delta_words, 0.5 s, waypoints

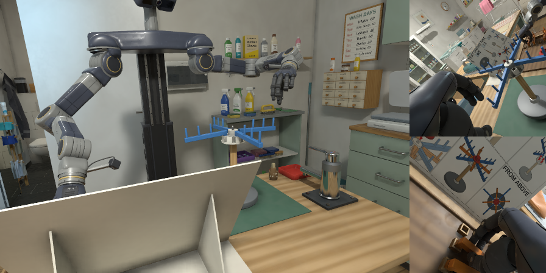R -327 363 491, -10 99 -9, 35 -5 -93, 8, tips 15 35 124, 23 58 125, 6 57 125, -10 40 65, -22 39 59. L 268 80 880, -18 94 -30, 47 35 81, 40, tips 15 -19 125, 24 -74 125, 6 -74 125, -10 -40 66, -21 -39 59. Base. Camera 402, -1 23 97, 100 5 0

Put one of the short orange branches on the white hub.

R right 1 up 34 away 1 close 8t502519493i499491496m499490495r500500495l501501495 L right 0 close 1t500500500i500500500m499500501r500500499l500500500 B500500500
